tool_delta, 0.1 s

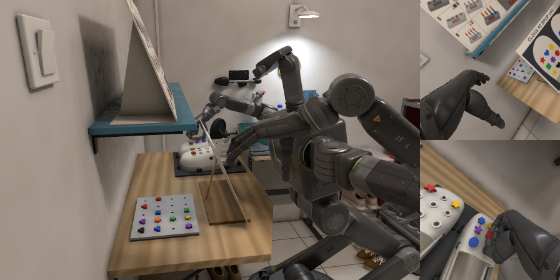R -70 422 1382, -3 100 0, -99 -3 -11, 5, tips 18 32 107, 18 60 108, 6 44 67, -10 42 59, -22 41 54. L 102 235 582, -27 96 8, 91 28 -30, 96, tips 15 12 123, 21 -106 124, 4 -106 125, -13 -107 122, -28 -104 102. Base. Camera 514, 0 29 96, 100 1 0

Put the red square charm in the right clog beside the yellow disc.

R500500502500500500497t500501499i500495497m500500500r500499501l500500500 L500500500500500500500 B500500500
